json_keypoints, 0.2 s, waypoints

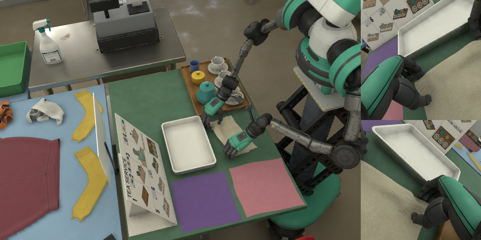R 458 -93 18, -1 11 -99, 97 26 2, 37, tips 15 21 124, 21 73 125, 4 73 125, -13 74 121, -28 76 109. L 416 85 20, 4 -11 -99, -99 -11 -2, 45, tips 15 -16 125, 21 -77 126, 4 -77 125, -12 -77 121, -28 -79 109. Base. Camera 778 996 1282, -10 -67 -73, -97 22 -7
{"right": {"points": [458.5, -106.4, 137.6, 430.0, -100.2, 17.7, 485.2, -85.5, 19.0], "thumb": [15.0, 20.8, 124.3], "index": [20.8, 72.8, 125.4], "middle": [3.8, 73.0, 125.4], "ring": [-12.5, 73.5, 121.3], "little": [-27.7, 75.6, 108.8]}, "left": {"points": [411.8, 97.8, 139.6, 383.6, 81.4, 19.5, 448.7, 88.5, 21.1], "thumb": [14.9, -16.4, 124.6], "index": [20.7, -76.5, 125.8], "middle": [3.6, -77.1, 125.1], "ring": [-12.5, -76.8, 121.2], "little": [-27.7, -79.4, 109.1]}, "base": [0.0, 0.0, 0.000]}

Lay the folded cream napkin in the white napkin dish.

{"right": {"points": [458.5, -106.4, 135.6, 430.2, -100.1, 15.7, 484.9, -85.5, 17.0], "thumb": [14.8, 21.3, 124.4], "index": [20.8, 72.1, 125.4], "middle": [3.8, 73.3, 125.4], "ring": [-12.5, 73.6, 121.2], "little": [-27.7, 75.8, 108.8]}, "left": {"points": [412.3, 97.9, 137.6, 383.9, 81.8, 17.6, 448.4, 88.1, 19.0], "thumb": [15.0, -16.5, 124.1], "index": [21.6, -76.3, 124.8], "ring": [-12.2, -75.5, 121.7], "little": [-27.6, -79.6, 109.1]}, "base": [0.5, 0.4, -0.001]}
